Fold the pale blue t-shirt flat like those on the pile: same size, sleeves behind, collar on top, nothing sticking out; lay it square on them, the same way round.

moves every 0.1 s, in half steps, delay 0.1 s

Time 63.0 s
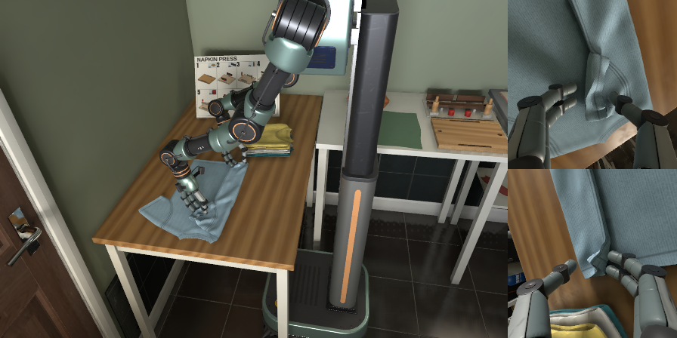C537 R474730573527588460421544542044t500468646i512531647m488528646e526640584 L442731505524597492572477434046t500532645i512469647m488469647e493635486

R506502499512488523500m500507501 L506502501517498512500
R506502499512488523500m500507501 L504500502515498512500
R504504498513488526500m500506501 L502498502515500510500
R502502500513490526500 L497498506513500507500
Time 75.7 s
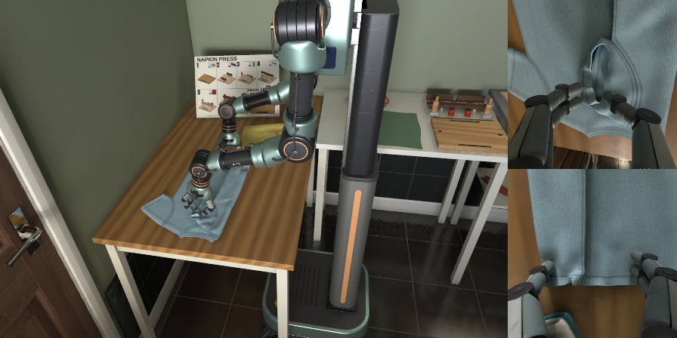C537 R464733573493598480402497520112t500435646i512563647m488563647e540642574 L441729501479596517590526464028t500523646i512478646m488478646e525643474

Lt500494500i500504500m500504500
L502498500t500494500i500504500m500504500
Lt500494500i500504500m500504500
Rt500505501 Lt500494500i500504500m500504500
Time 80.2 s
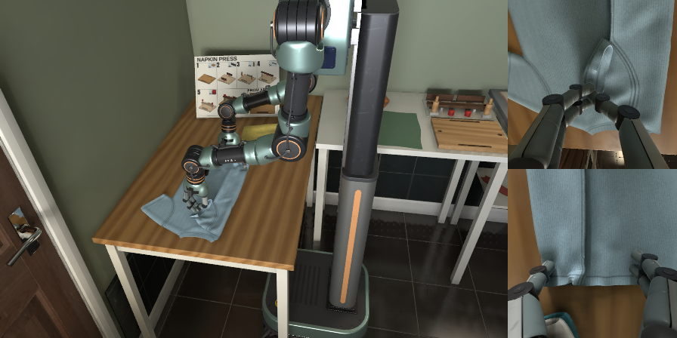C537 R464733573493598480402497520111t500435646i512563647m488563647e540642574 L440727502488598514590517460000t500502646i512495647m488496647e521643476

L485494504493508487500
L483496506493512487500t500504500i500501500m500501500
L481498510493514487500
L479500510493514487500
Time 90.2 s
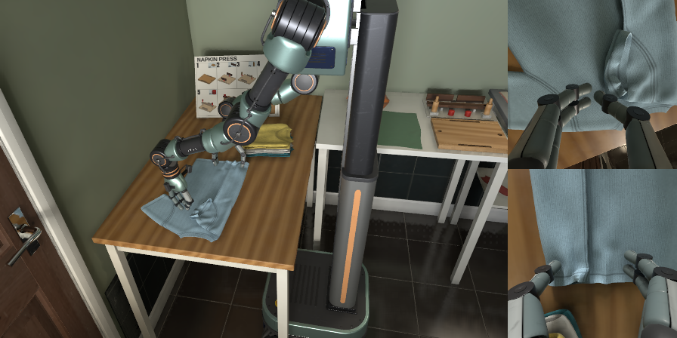C537 R464731573492598480402497521090t500446646i512553647m488553647e541643574 L429728506512599502579492440007t500513645i512489646m488489646e489633484

R502476500498504502500t500504500i500489500m500489500 L498474500506492501500m500495500
R500474500t500506500i500489500m500489500 L498474500506492503500
R498470500498504500500t500508500i500488500m500489500 L498472500506490503500
R500468500498504500500t500509500i500488500m500488500 L500470500506490501500
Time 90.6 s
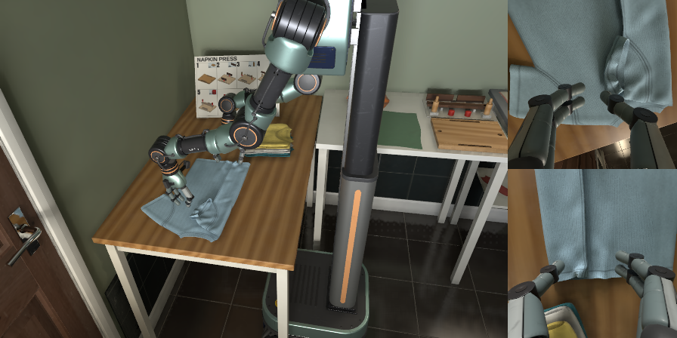C537 R464726573491597479403496523071t500451646i512540647m488540647e543643573 L429723506511599507583495444021t500520646i512481646m488482646e493636482

R500468500498504502500t500509500i500488500m500488500 L496466500506488503500
R498466500498504502500t500509500i500487500m500487500 L496466500502486502500
R496464502500506502500t500511499i500488499m500487499 L492464501502486502500
R492462503500506502500t500512499i500494499m500494499 L487464505500486502500
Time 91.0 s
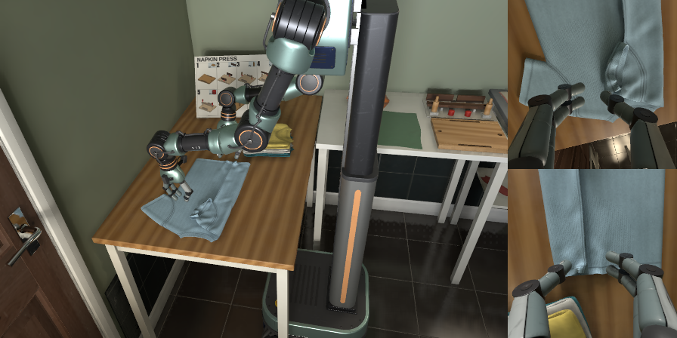C537 R463719573490597478404496526046t500462646i512525647m488526647e545643572 L427716506509599510588497452022t500520646i512481646m488481646e496637480

R487464505500506500500t500512500i500496500m500495500 L485464504500486502500
R483462504500506500500t500512500i500498500 L481462506500484502500
R481460506502506502500t500504499i500495499m500495499 L479462506500484502500
R479458506502506502500t500513495i500487496m500487496 L475460507500484502500
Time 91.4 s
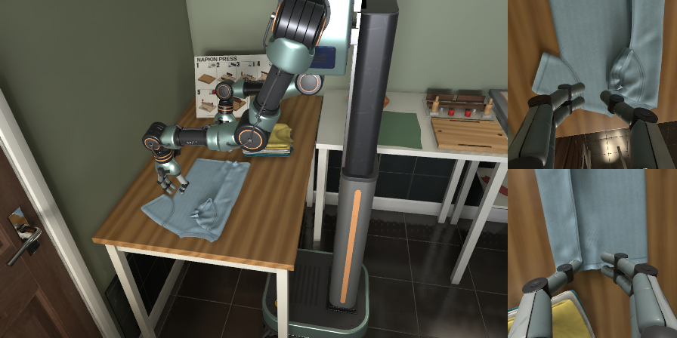C537 R460712574488597479405495531026t500476646i512520647m488520647e545643572 L424709507506599511592499462022t500520646i512481646m488481646e496637481

R477458508500506502500t500503499i500498499m500498499 L473460507502484502500
R473458509500506502500t500509498i500496499m500495499 L467460508502484504500
R471460509500506502500t500497503i500507502m500507502 L467462508500486502500
R467458508500506500500i500505502 L463460510500486502500
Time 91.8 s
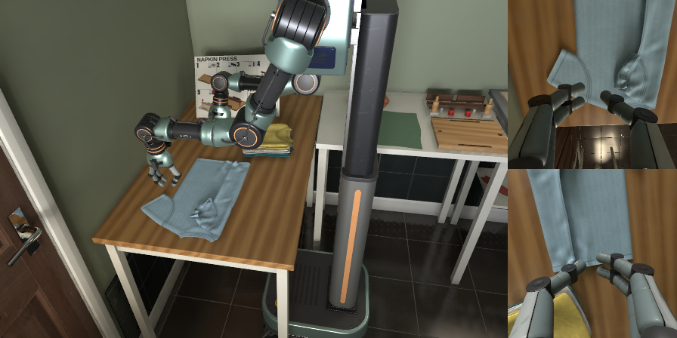C537 R455703576486597480406493535012t500484643i512514645m488513645e542642572 L417702509503599512596501472022t500520646i512481646m488481646e493636482

R467460510500506500500 L463462510500486502500
R467460510502506502500 L463462510500486502500
R467460510502506502500 L463462510500486502500
R465460510 L461462510500486502500
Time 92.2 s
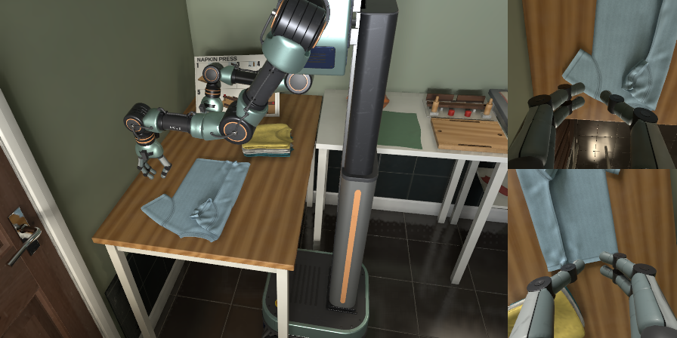C537 R448695578484597481408492539021t500480646i512518647m488519646e536642573 L409694511501599512598501482022t500520646i512481646m488481646e487632483

R464462512500504500500 L461466510500486502500
R465466510500504502500 L460468512500488504500
R467466510500506502500 L463468510502488504500
R469468511 L467468510502490502500
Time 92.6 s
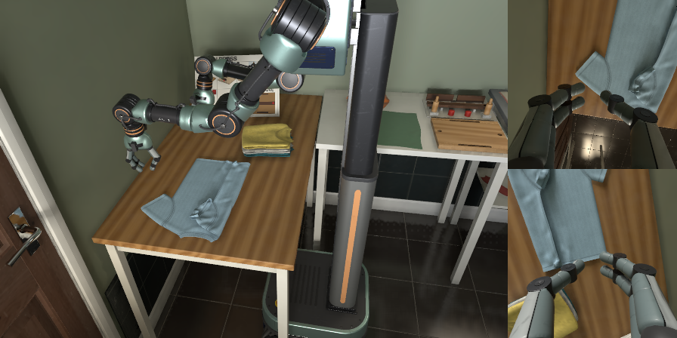C537 R439687580482597481410492542021t500480646i512518647m488519646e527640575 L399687514497599512600503492022t500520646i512481646m488481646e478626485

R473470509500504500500 L469472507500490502500
R475474507 L471474509500492502500
R477476508502504502500 L473478507500492502500
R487484505 L485486504
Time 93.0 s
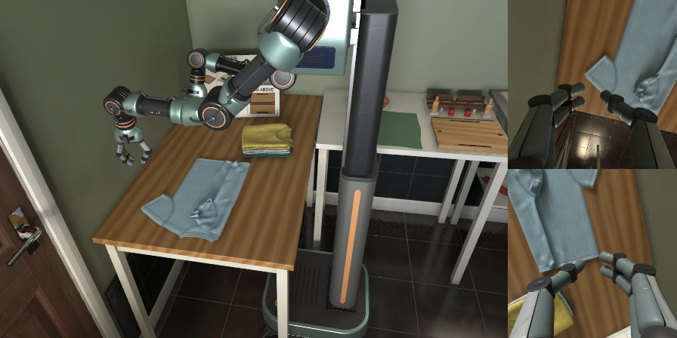C537 R434683582482597482411492544021t500480646i512518647m488519646e522639577 L393682515496599512600504498022t500520646i512481646m488481646e473622486

L498494500
R502498500
hold
R502498500
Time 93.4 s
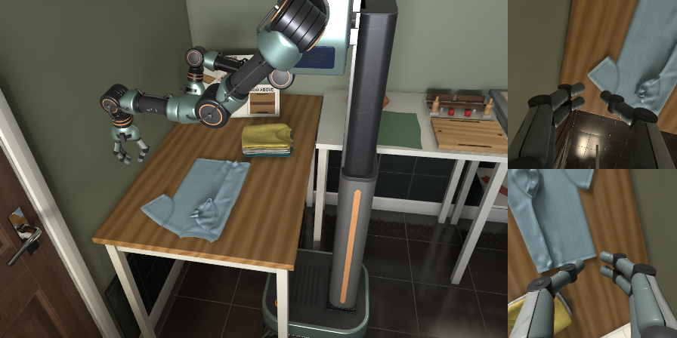C537 R432682583481597483411491545021t500480646i512518647m488519646e521638577 L392681515496599512600505499022t500520646i512481646m488481646e472620487

hold
R502502498 L502500500
R502510498e496510502 L502510500e494506499
R502522498e496524504 L502522500e494520499
R502536500e496538504 L502536498e496534500
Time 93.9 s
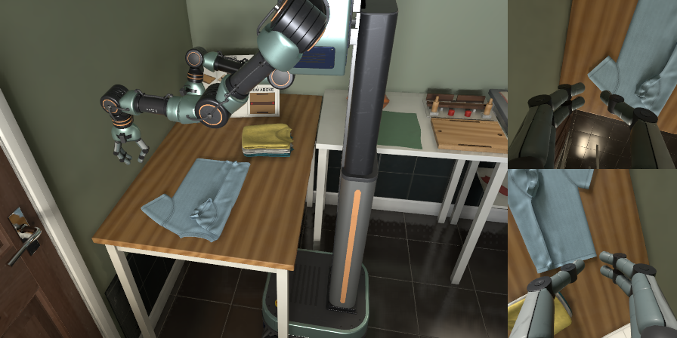C537 R432683582481597483411491545021t500480646i512518647m488519646e521639577 L392682515495599512600505499022t500520646i512481646m488481646e471621487

R502546500e498542504 L502544498e496538500
R502554500e498544504 L502552500e494538499
R502548500e498544504 L504548500e496540500
R502542500e496544504 L502542500e496540500
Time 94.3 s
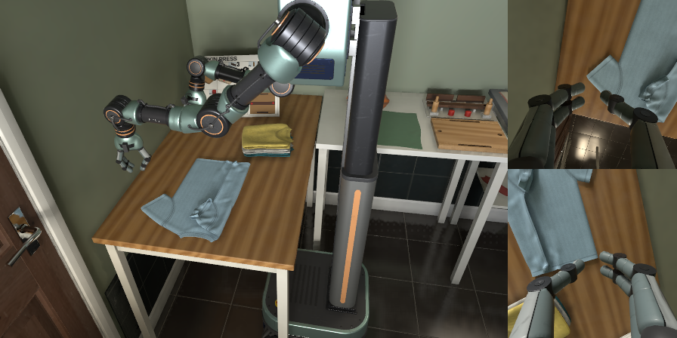C537 R432694583481597483411491545021t500480646i512518647m488519646e521649577 L392693515496599512600504499022t500520646i512481646m488481646e471631487

R502538500e496542502 L502538500e496540500
R502542498e496542502 L502542500e496540500
R502542498e496544502 L504544498e496540500
R502542500e496542502 L502542498e496540500
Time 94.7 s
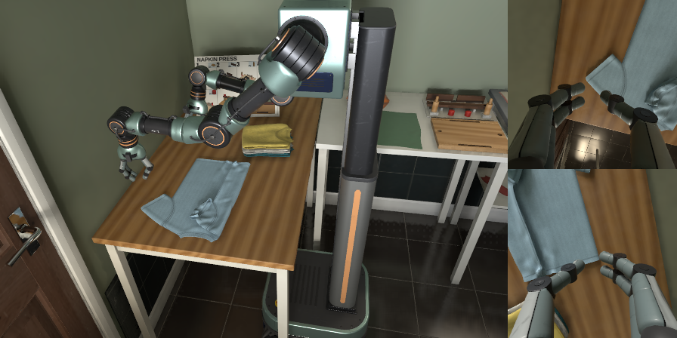C537 R432701583481597483411491545021t500480646i512518647m488519646e521656577 L392701515496599512600505499022t500520646i512481646m488481646e471638487

R502542500e496542504 L502540498e496540500
R502540500e496542504 L502538500e496540500
R502540500e496542502 L504540500e496540500
R502538500e496542502 L504540500e496538500
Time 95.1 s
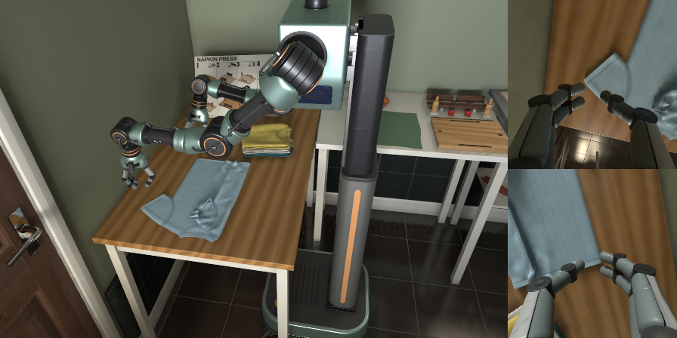C537 R432710583481597483411491545021t500480646i512518647m488519646e521665577 L392710515496599512600505499022t500520646i512481646m488481646e471647487

R502538498e496542502 L502538500e496538500
R502538498e496542502 L502536500e496540500
R502532500e496542502 L502530498e496540500
R502520500e494532501 L502522498e496532500
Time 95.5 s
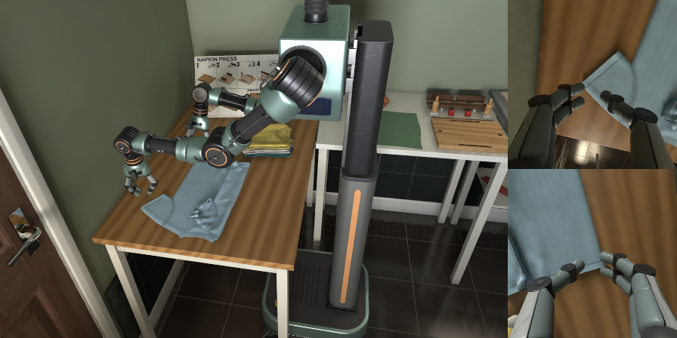C537 R432719582481597483411491545021t500480646i512518647m488519646e521674577 L392718515496599512600505499022t500520646i512481646m488481646e471656487

R502506500
hold
hold
hold
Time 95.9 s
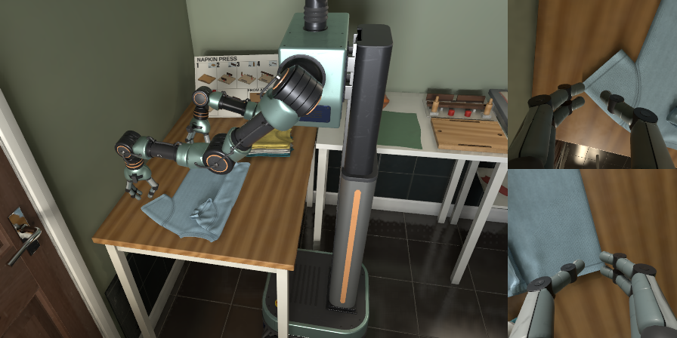C537 R432721583481597483411491545021t500480646i512518647m488519646e521678577 L392721515495599512600505499022t500520646i512481646m488481646e471660487

hold
hold
R500504500 L504502500498506500500
R500508502 L506508501498512500500
R502510502 L506510501498514500500
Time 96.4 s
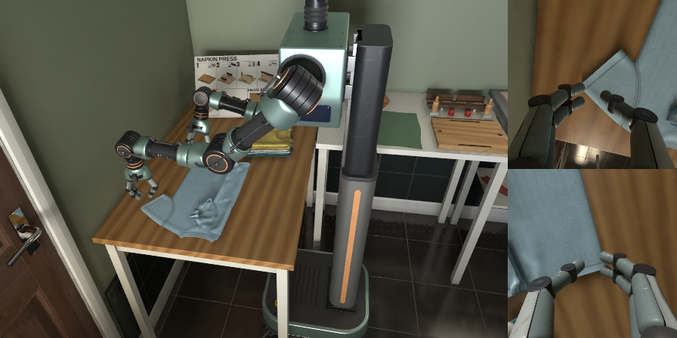C537 R432722583481597483411491545021t500480646i512518647m488519646e521678577 L392722515496599512600505498022t500520646i512481646m488481646e471660487

R502510502500500500500 L506510499496514500500
R502510502 L504510498496516502500
R500510502500500498500 L504510500496516502500
R500510502 L506510501498516502500
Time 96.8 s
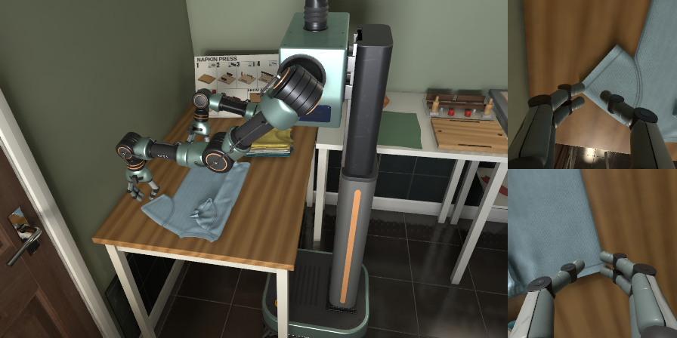C537 R432724583482597483411491545021t500480646i512518647m488519646e521678578 L393724515497600509599504486022t500520646i512481646m488481646e471659487

R500510500 L504508500498516500500
R502510500 L506512501496516500500
R502510500 L504510500496518502500
R502510502 L504510500496518502500
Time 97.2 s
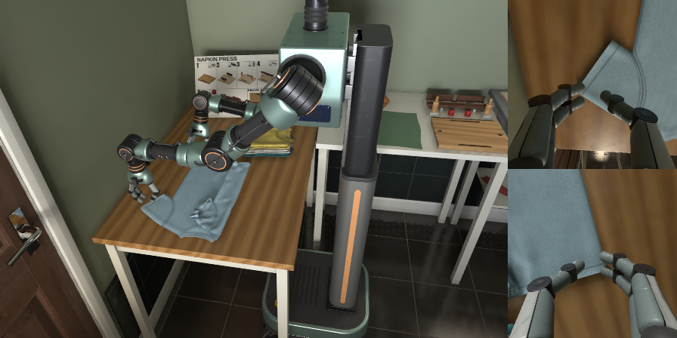C537 R432727583482597483411492545021t500480646i512518647m488519646e520678579 L393726515498600508597504476022t500520646i512481646m488481646e470659488

R502510500 L504508500496518502500
R500510500502500498500 L504508500496518502500
R500510500 L504510500496520500500
R500508500 L502510500496516500500
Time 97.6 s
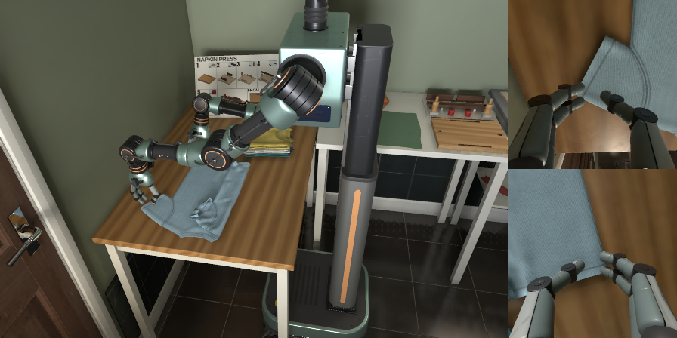C537 R432729584483597483411492545021t500480646i512518647m488519646e520678579 L394729516498600505593504463022t500520646i512481646m488481646e470658489

R502510500 L502510498498510500500
R504510498 L504510498
R502510498 L502508498
R502508498 L502508500
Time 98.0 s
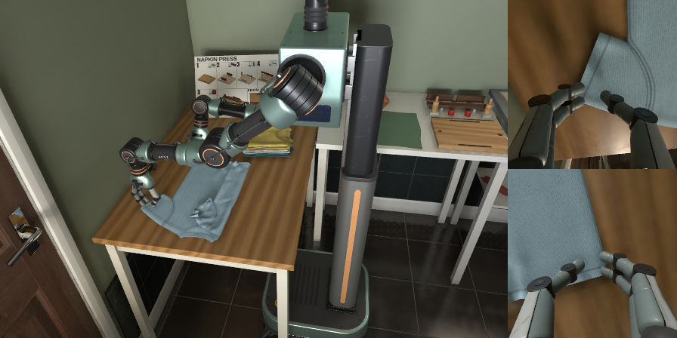C537 R432731584483597483411492545021t500480646i512518647m488519646e520678579 L394732515499600503590503456022t500520646i512481646m488481646e469657489

R500506500 L502506498
R502506500 L502504498
hold
R502498500 L502496500
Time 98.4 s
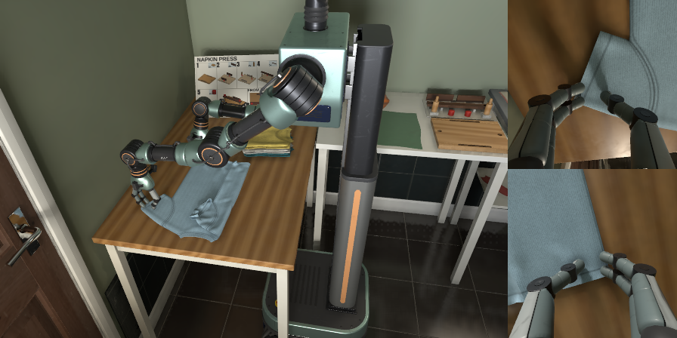C537 R432733584483597483411492545021t500480646i512518647m488519646e520678579 L393733515499600503590503456022t500520646i512481646m488481646e468656489

L502496500
hold
hold
hold
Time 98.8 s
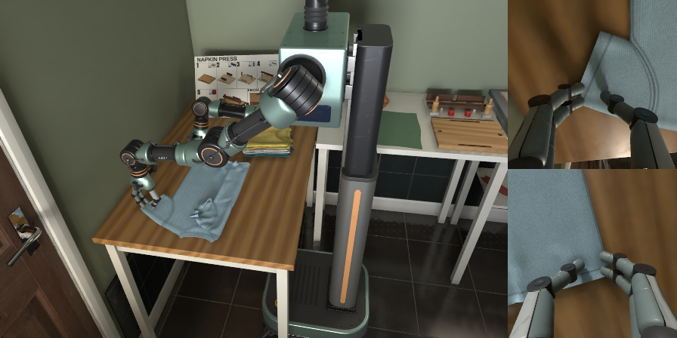C537 R432733584483597483411492545021t500480646i512518647m488519646e520678579 L393733515499600503590503456022t500520646i512481646m488481646e468656489

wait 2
R502500498 L504500500
R502502498 L504502500
R502504498 L502504498
Rt500499500 L502506498
R500504500
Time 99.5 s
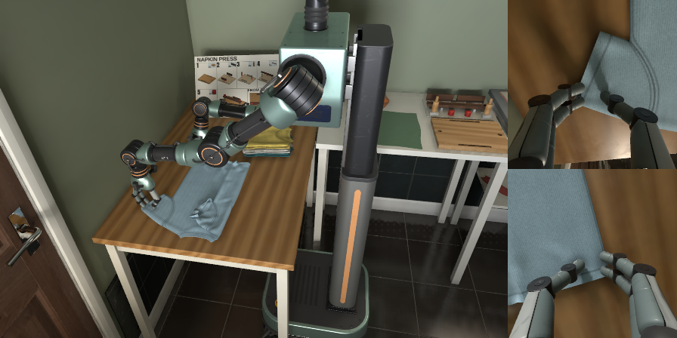C537 R432733584483597484411492545021t500481645i512518647m488519646e520678579 L394734516498600503590503456021t500520646i512481646m488481646e468655489

hold
R500504500
Rt500498501
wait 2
Rt500503501i500495500m500495500 Lt500496500i500504500m500504500
R502504498 L504504498
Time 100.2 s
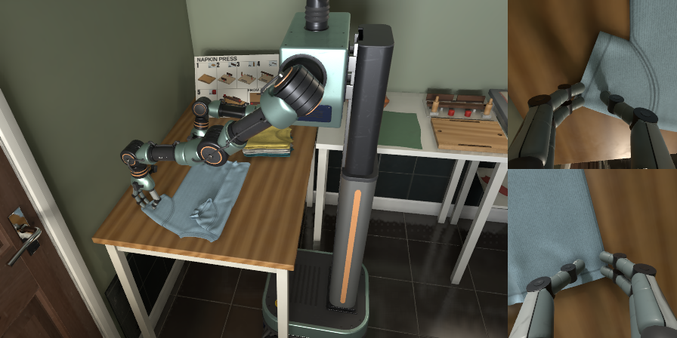C537 R432733584483597483411492545021t500481645i512518647m488519646e520678579 L394734516499600503590503456021t500520645i512481646m488481646e467655489

R504504496t500504500i500495500 L506504497t500496500i500504500m500505500
R506504497t500505500i500495500m500495500 L508504497t500496500i500505500m500505500
R508504497t500504500i500495500m500495500 L508504497t500496500m500505500
R508504497t500504500i500495500 L508506497i500504500m500505500
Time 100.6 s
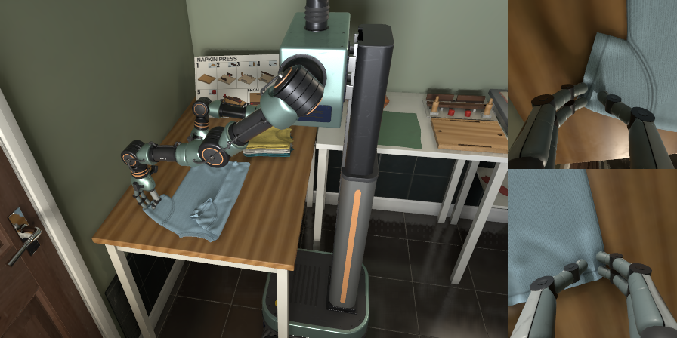C537 R432733583483597483411492545010t500486645i512512647m488514646e521678578 L394734515499600503590503456011t500514645i512486646m488487646e469657489

R508504497t500504500i500495500m500495500 L508506497t500496500i500505500m500505500
R506506497t500504500i500495500m500496500 L509504495m500505500
R506506497t500504501i500495500m500496501 L511506495t500497501i500505500m500504500
R508504497t500504501i500494500m500496501 L509506495t500497501i500505500m500504500
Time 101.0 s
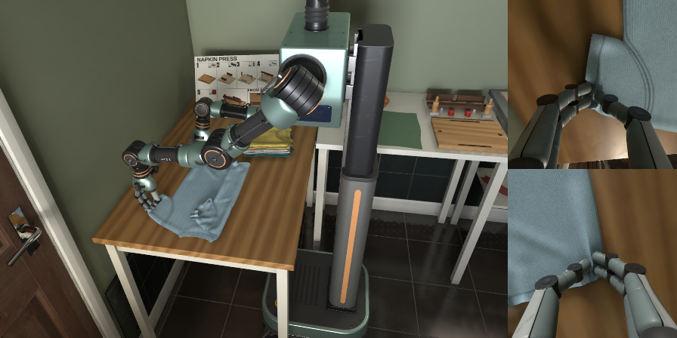C537 R433733583483597484411492545001t500490645i512508647m488510646e522678578 L395734515498600504590503456002t500511645i512491646m488491646e470658489

R508506497t500504500i500494499m500496500 L509506495t500497500m500504500
Rt500506499i500495499m500500499 Lt500496500i500505500m500504500
R506506497t500503498i500497498m500498499 Lt500496500i500506500m500505500
Rt500509495i500492496m500493497 Lt500498500m500505500
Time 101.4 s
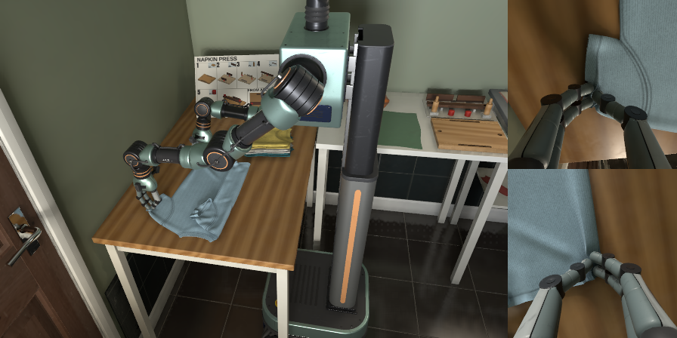C537 R434733582482597484411491545000t500492646i512505648m488508647e522679578 L396734514498600504590503456000t500508645i512494647m488495647e471659489

R504506498t500515492i500487493m500487495 L506508497498500500500t500495498i500506498m500505498
Rt500518490i500484492m500486494 L506508497t500487494i500511495m500510495
Rt500517491 Lt500481490i500516492m500514492
Lt500481490i500516492m500514493
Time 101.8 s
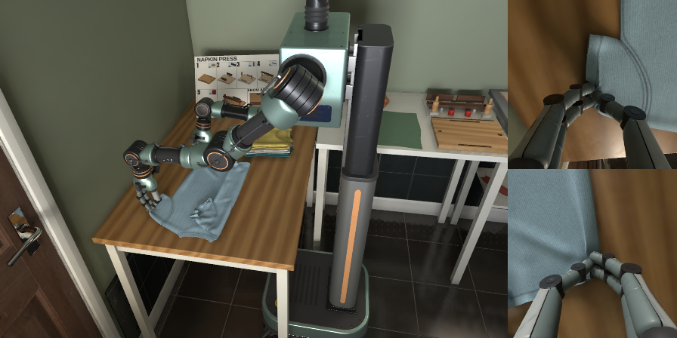C537 R434733582483597484411492545000t500494645i512504647m488505645e523679577 L396734514498600503590504456000t500508646i512495648m488497647e471659489

Ri500489495
hold
hold
R504500500500496502500 L508492497502498500500
R504494500499492506500 L509480495506496503500
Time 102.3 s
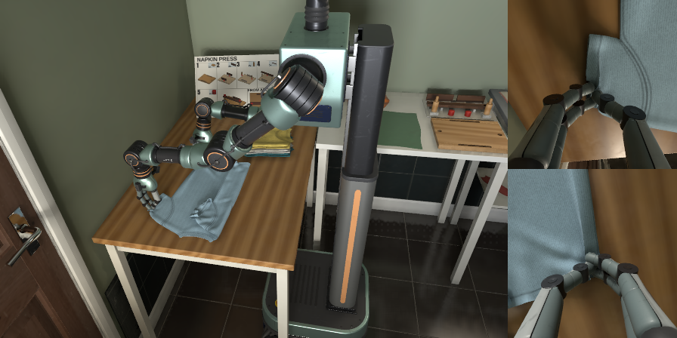C537 R434733582483597484411492545000t500498643i512498645m488505645e523679577 L396734514498600503590504456000t500507646i512495648m488499646e472659489

R506490499499490508500 L509468495508494505500
R506488499501492510500 L513464495510494505500
R508486499501492510500 L517466494510494505500m500506497
R508486499501492510500 L519466494508494505500
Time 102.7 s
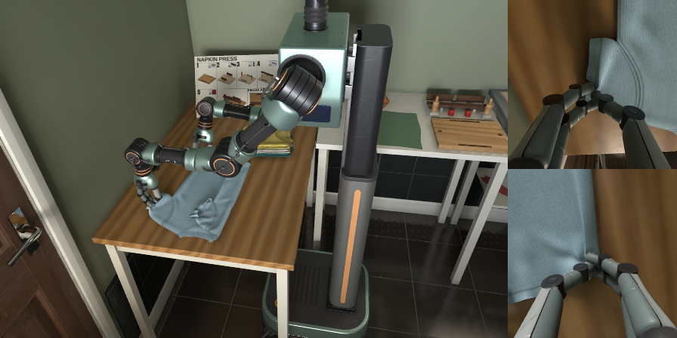C537 R435732582479596482409487539000t500498643i512498645m488505645e525680577 L397729514495600508591508459000t500506645i512494648m488505643e477665487

R508486499501490510500 L521468494508494505500
R508490499499490508500 L523468494508494505500
R510490499499492508500 L527472493508494505500
R510488497501492510500 L531472493510494505500
